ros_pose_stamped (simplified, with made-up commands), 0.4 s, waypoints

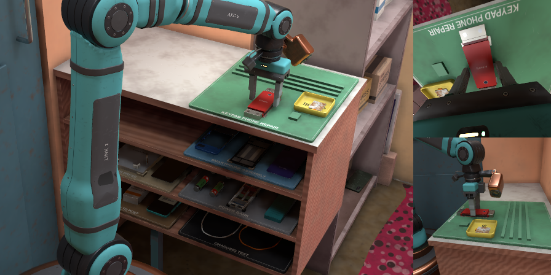R 609 -177 851, 0 0 -100, 1 100 0, 59. Camera -918 -761 1738, 76 37 -53, 46 -89 4
pose: {position: {x: 0.6086, y: -0.1771, z: 0.8513}, orientation: {x: -0.004, y: -1.000, z: -0.002, w: 0.001}}
gripper: {position: 0.0590}

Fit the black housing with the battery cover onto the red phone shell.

pose: {position: {x: 0.6087, y: -0.1769, z: 0.8835}, orientation: {x: -0.004, y: -1.000, z: -0.003, w: 0.001}}
gripper: {position: 0.0640}
